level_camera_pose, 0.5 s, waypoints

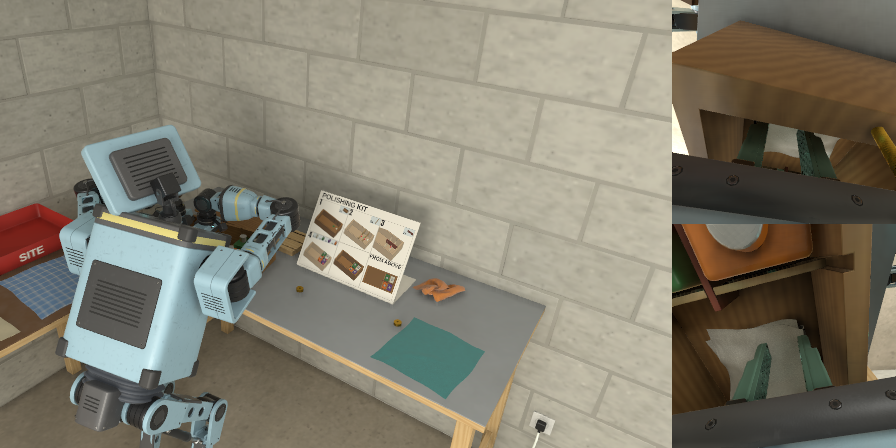R -425 1071 1724, -4 100 3, -38 1 -92, 30. L -511 1075 1766, 24 97 -10, 37 0 93, 30. Base. Camera 1137, 3 48 88, 100 -6 0
R394768681496600503462501408030 L372769691524597490537500593030 B500500500

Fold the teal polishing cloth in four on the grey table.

R396755682496600503462501408038 L372756694524597490537500593036
